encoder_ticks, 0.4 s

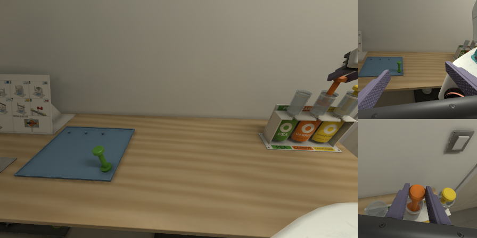R joints 126 113 -85 98 -126 81 24, 311 -794 1185, 51 -63 -59, -77 -63 1, 36. L joints 121 128 -36 130 -18 87 12, 150 273 1325, 68 -65 -34, -61 -76 25, 128. Torso joints 385. Base. Head -29 36. Camera 147 -42 1370, 71 -39 -59, -48 -87 0
3476,3332,1083,3159,617,2967,2316,36,3424,3500,1641,3524,1840,3035,2185,128,385,0,0,2048,1718,2457

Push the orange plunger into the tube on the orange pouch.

3465,3377,1031,3188,610,2907,2342,26,3425,3501,1640,3525,1841,3036,2184,128,385,0,0,2048,1718,2457
